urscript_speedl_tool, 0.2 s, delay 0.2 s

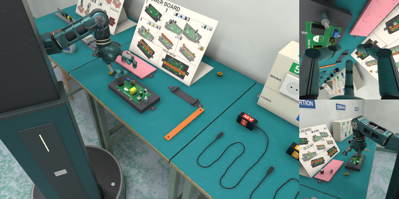R -101 652 856, 59 79 16, 60 -57 56, 41, tips 0 -29 153, 25 14 152, -25 14 153. Base. Camera 754, -1 71 71, 100 2 0

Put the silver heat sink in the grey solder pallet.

speedl(in_tool([0.143, 0.006, 0.008, 0.35, 0.11, 1.58]), a=5)
rq_move(184)
set_thumb([0.000, 0.000, 0.000])
set_index([0.000, 0.000, 0.000])
set_middle([0.000, 0.000, 0.000])
set_base([0.000, 0.000, 0.00])
